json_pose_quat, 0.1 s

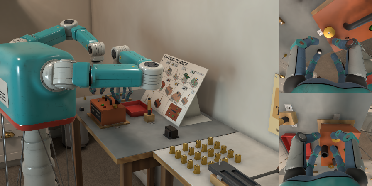R 380 -129 128, 0 0 -100, -60 80 0, 36, tips 0 -25 123, 25 0 123, 0 25 123, -25 0 123. L 358 56 122, 0 0 -100, 9 -100 0, 43, tips 0 28 123, 28 0 123, 0 -28 123, -28 0 123. Base. Camera -453 -1443 638, 55 78 -30, 81 -58 0
{"right": {"position": [0.380, -0.129, 0.128], "rotation": [0.002, -0.315, 0.949, 0.000], "gripper": 0.036, "thumb": [0.000, -0.025, 0.123], "index": [0.025, 0.000, 0.123], "middle": [0.000, 0.025, 0.123], "ring": [-0.025, 0.000, 0.123]}, "left": {"position": [0.358, 0.056, 0.122], "rotation": [0.001, -0.999, -0.044, -0.002], "gripper": 0.043, "thumb": [0.000, 0.028, 0.123], "index": [0.028, 0.000, 0.123], "middle": [0.000, -0.028, 0.123], "ring": [-0.028, 0.000, 0.123]}, "base": [0.000, 0.000, 0.000]}

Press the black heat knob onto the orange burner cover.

{"right": {"position": [0.414, -0.143, 0.142], "rotation": [0.002, -0.452, 0.892, 0.000]}, "left": {"position": [0.333, 0.096, 0.112], "rotation": [0.002, -0.999, -0.045, -0.001], "middle": [0.000, -0.029, 0.123]}}
